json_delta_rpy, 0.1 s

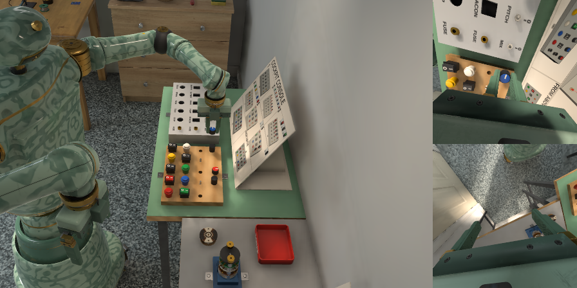R 424 -308 259, 0 0 -100, 0 100 0, 110. L 525 315 73, -1 1 -100, 95 31 0, 22. Base. Camera 763 -707 969, -16 72 -68, 96 26 5

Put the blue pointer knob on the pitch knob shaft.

{"left": {"position": {"x": -3.4, "y": 10.8, "z": 0.0}, "rotation": {"roll": -0.1, "pitch": 0.0, "yaw": -10.4}, "grip": 0.00}}
